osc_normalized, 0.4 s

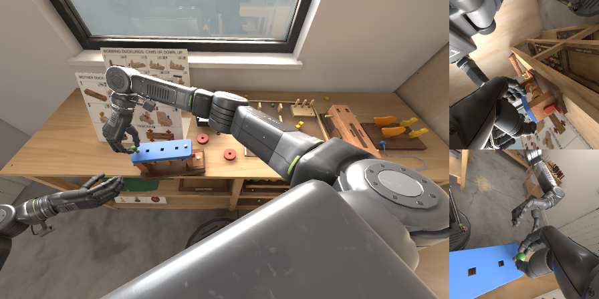R 481 119 159, 2 1 -100, -50 87 0, 12, tips 16 33 125, 24 61 125, 6 60 125, -10 43 56, -22 42 51. L 416 222 113, 70 -65 -31, 70 71 10, 59, tips 15 -10 124, 22 -84 125, 4 -84 125, -12 -85 122, -27 -86 109. Base. Head -27 55. Camera 65 -30 603, 49 -26 -83, -46 -89 1

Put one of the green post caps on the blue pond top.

[0.002, -0.010, -0.003, 0.038, -0.011, 0.000, 0.99, -0.010, -0.002, -0.003, 0.000, 0.000, 0.000, 0.000, 0.000, 0.000, 0.000, 0.000, 0.000, 0.000, 0.000, 0.000, 0.000, 0.000, 0.000, 0.000, 0.000, 0.000, -0.24, 0.000, 0.000, 0.000, 0.000, 0.000, 0.000, 0.000, 0.000, 0.000, 0.000, 0.000, 0.000, 0.000, 0.000, 0.000, 0.000, 0.000, 0.000, 0.000, 0.000]
